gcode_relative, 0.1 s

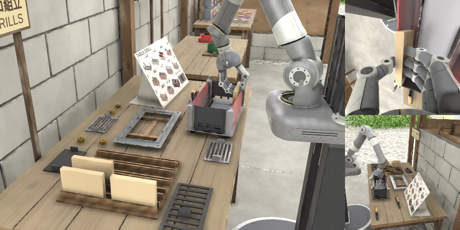R 265 -338 145, -35 7 -93, 92 -19 -35, 15, tips 0 -24 177, 30 15 176, 0 15 176, -30 15 176. Base. Camera 367 1271 724, 11 -90 -41, -99 -12 1

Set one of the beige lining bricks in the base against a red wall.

G91 G1 X-1.6 Y-0.5 Z-1.7 A-0.3 B-0.5 C0.0 S17.8
M100 (thumb) 0.0 -1.9 0.2
M100 (index) 0.0 1.2 0.0
M100 (middle) 0.0 1.2 0.1
M100 (ring) 0.0 1.2 0.0
